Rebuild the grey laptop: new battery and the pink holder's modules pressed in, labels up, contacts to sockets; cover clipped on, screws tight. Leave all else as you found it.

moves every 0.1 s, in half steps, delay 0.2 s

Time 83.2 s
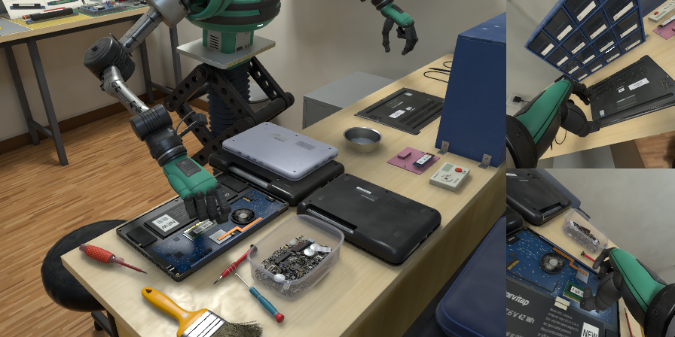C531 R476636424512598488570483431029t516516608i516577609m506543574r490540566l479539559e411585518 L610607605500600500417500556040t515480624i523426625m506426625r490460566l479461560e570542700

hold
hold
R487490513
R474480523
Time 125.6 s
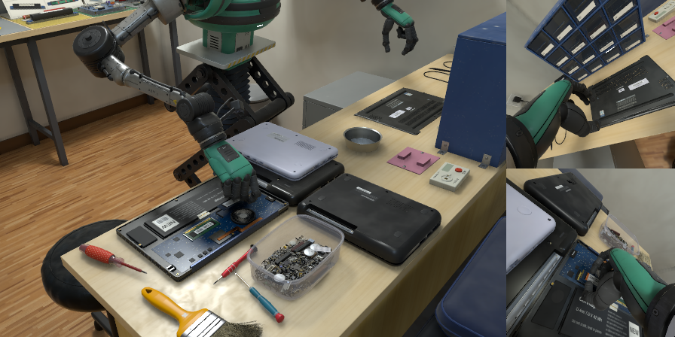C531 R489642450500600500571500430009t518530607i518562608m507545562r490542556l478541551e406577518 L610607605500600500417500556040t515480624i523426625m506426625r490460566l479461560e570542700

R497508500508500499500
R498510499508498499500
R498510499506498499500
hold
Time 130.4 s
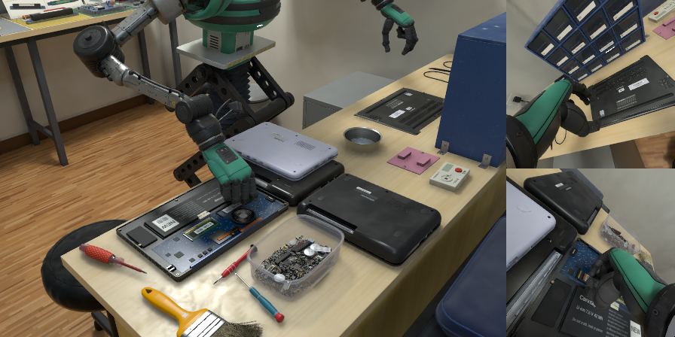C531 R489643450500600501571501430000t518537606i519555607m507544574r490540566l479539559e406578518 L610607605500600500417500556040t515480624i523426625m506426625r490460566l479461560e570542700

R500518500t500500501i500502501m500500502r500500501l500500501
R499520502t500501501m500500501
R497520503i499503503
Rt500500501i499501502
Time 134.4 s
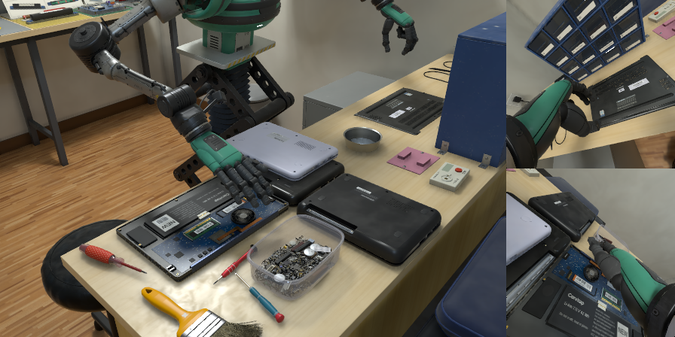C531 R486635448510599496576490436027t560602574i526640601m504647608r483638604l460617590e403576523 L610607605500600500417500556040t515480624i523426625m506426625r490460566l479461560e570542700

Rt483464511i494423518m502409477r506411489l512436505
Rt471457500i498443504m502434452r506425456l516430476
Rt474466494i500471497m503475463r507463453l512452460
Rt482479494i500490498m501495487r502492475l507486471
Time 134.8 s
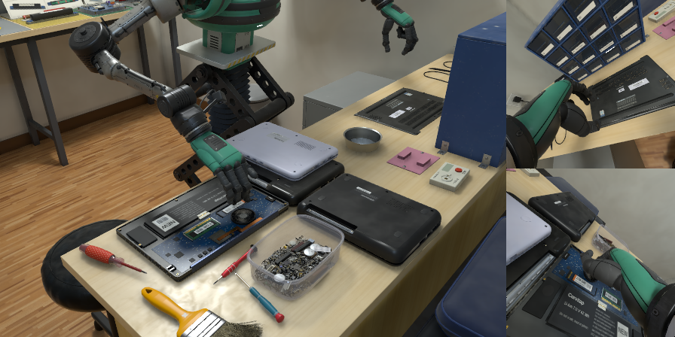C531 R486635448510599496576490436000t545573588i516569629m504555604r485558608l469567601e403576523 L610607605500600500417500556040t515480624i523426625m506426625r490460566l479461560e570542700

Rt492491497i500496499m500499494l503498490
Rt498498498r500500494l501500495
R498500499497498495500t498498499i501497499l501500496
R497502500492494488500t498499499l500501496
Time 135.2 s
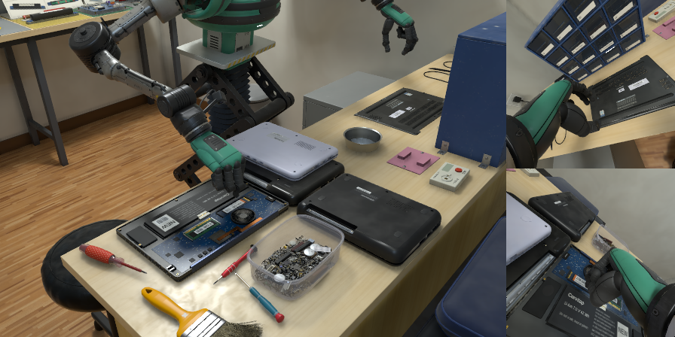C531 R486635448510599496576490436000t523545581i517550625m506544577r490540570l477538564e403576523 L610607605500600500417500556040t515480624i523426625m506426625r490460566l479461560e570542700

R494504501487488482500i500499500
R493504499483486476500
R490504497483486473500
R487506497483486473500
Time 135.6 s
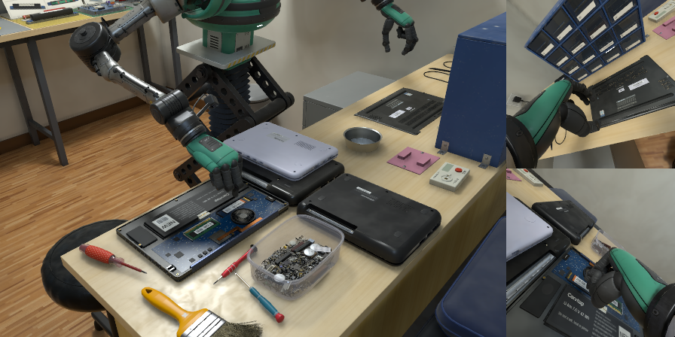C531 R486635448520597490578478441000t521544580i517548625m506544575r490540566l477539559e402577526 L610607605500600500417500556040t515480624i523426625m506426625r490460566l479461560e570542700

R488506496481486472500
R491504495481484472500
R493504497480484474500
R493506497480484474500
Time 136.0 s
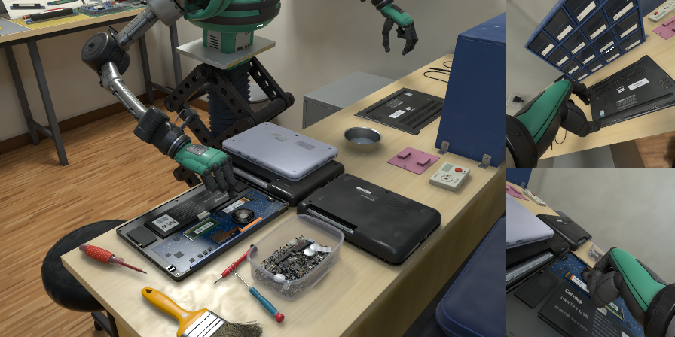C531 R484636447540590481577456453000t521544580i517547624m506544575r490540566l477539559e404586535 L610607605500600500417500556040t515480624i523426625m506426625r490460566l479461560e570542700

R493508497483486476500
R494510498487490482500
R496516499492494488500
R498522499
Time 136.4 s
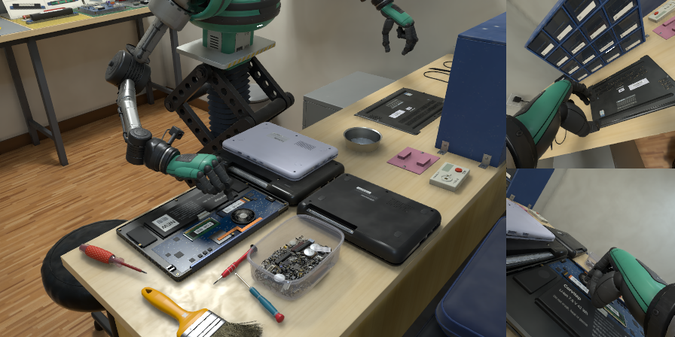C531 R483637446557578476571438468000t521544580i517547624m506544575r490540566l477539559e415599541 L610607605500600500417500556040t515480624i523426625m506426625r490460566l479461560e570542700

R500518500
hold
R500502500
hold
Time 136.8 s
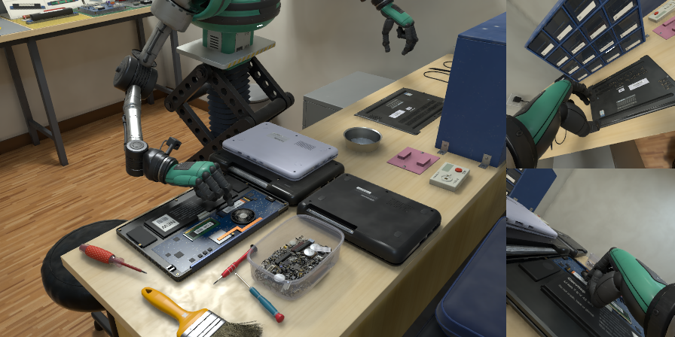C531 R483641446561575475569434471000t521544580i517547624m506544575r490540566l477539559e419602541 L610607605500600500417500556040t515480624i523426625m506426625r490460566l479461560e570542700

hold
R500500500
R500502500
hold
R500502500
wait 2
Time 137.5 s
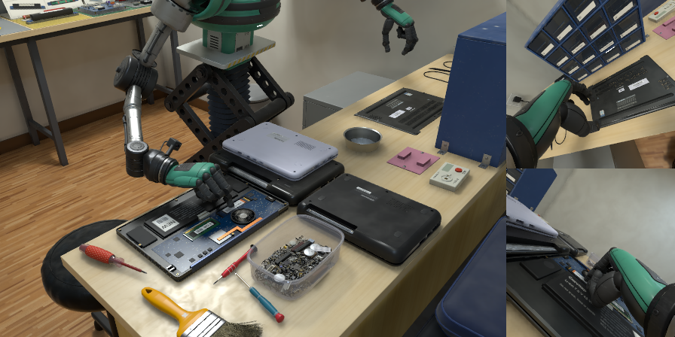C531 R483641446561576475570434471000t521544580i517547624m506544575r490540566l477539559e419603541 L610607605500600500417500556040t515480624i523426625m506426625r490460566l479461560e570542700

R500502500
hold
R501502498
R503502497
R503502497
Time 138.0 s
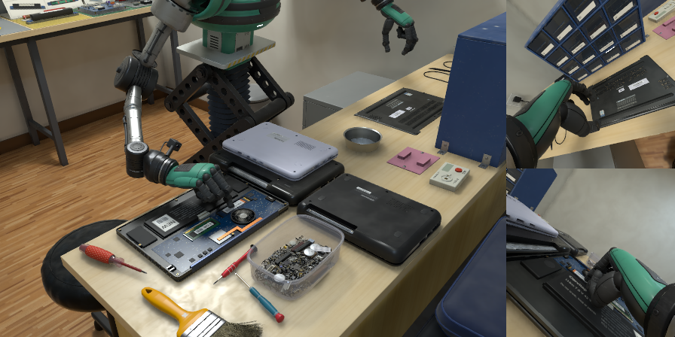C531 R483641446561575475570434471000t521544580i517547624m506544575r490540566l477539559e419603541 L610607605500600500417500556040t515480624i523426625m506426625r490460566l479461560e570542700

R503502497i500502501
R503502497
R504502495
hold
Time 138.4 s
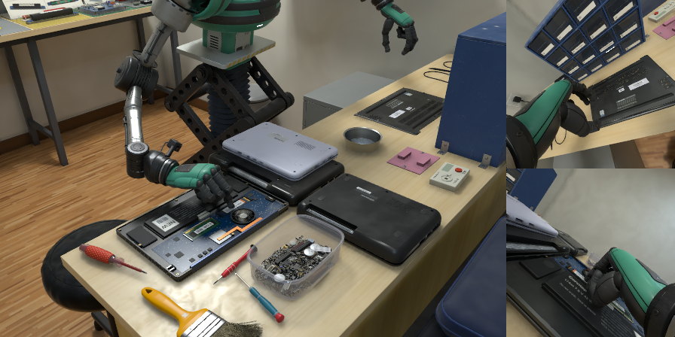C531 R484642446561575475570434471000t521544580i517547624m506544575r490540566l477539559e420603541 L610607605500600500417500556040t515480624i523426625m506426625r490460566l479461560e570542700

hold
hold
R494484501502502504500i499500500
R484472500504504508500
